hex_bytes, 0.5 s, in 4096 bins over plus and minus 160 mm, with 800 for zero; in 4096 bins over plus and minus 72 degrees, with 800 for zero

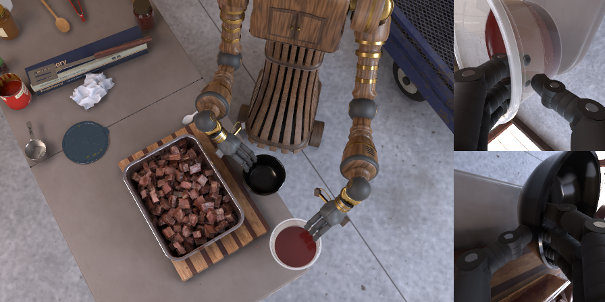R 51 1916 710, 62 67 -41, 51 -74 -44, 0, tips 0 -5 142, 23 17 147, 0 11 147, -23 15 147. L 272 1865 447, -51 77 -39, 61 64 46, 0, tips 0 11 144, 23 -8 147, 0 -6 146, -23 -13 147. Camera 2868, -1 93 37, 100 1 0

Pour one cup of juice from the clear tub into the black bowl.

7E178A855800800800FF58008008008007FE7F38007EE7F0800800800800800800800800800FEC8008008008008008008008008008008037F3
